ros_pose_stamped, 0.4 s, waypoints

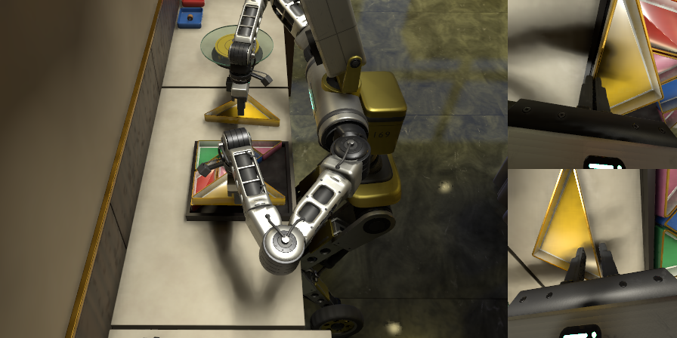R 298 -199 70, 0 0 -100, 14 99 0, 24. L 319 186 85, 0 0 -100, -5 -100 0, 3. Base. Camera 319 1000 1085, -3 -68 -74, -100 5 0
right_pose: {position: {x: 0.2978, y: -0.1993, z: 0.0703}, orientation: {x: 0.073, y: 0.997, z: -0.002, w: 0.002}}
right_gripper: {position: 0.0242}
left_pose: {position: {x: 0.3186, y: 0.1862, z: 0.0853}, orientation: {x: -1.000, y: 0.026, z: 0.000, w: 0.002}}
left_gripper: {position: 0.0025}
base: {forward: 0.0000, left: 0.0000, turn_left: 0.000}

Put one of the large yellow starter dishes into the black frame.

right_pose: {position: {x: 0.2986, y: -0.2001, z: 0.0553}, orientation: {x: 0.077, y: 0.997, z: -0.001, w: 0.002}}
left_pose: {position: {x: 0.3182, y: 0.1854, z: 0.0732}, orientation: {x: -1.000, y: 0.026, z: 0.000, w: 0.001}}
left_gripper: {position: 0.0000}
base: {forward: 0.0001, left: -0.0001, turn_left: 0.000}
